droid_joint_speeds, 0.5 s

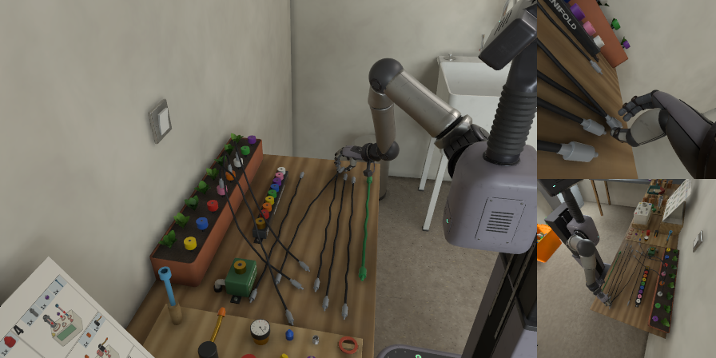R joints 128 20 -39 127 -18 65 13, 397 -441 27, 32 -29 -90, 84 -35 41, 21, tips 13 23 105, 20 56 105, 5 56 105, -8 34 55. Torso joints 731. Base. Camera 325 809 808, 22 -80 -56, -97 -24 -5

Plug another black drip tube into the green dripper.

[-0.02, -0.01, 0.05, 0.00, 0.05, 0.01, -0.03, 0.74, 0.000, 0.000, 0.000, 0.000, 0.000, 0.000, 0.000, 0.000, 0.000, 0.000, 0.000, 0.000, 0.000, 0.000, 0.000, 0.000]
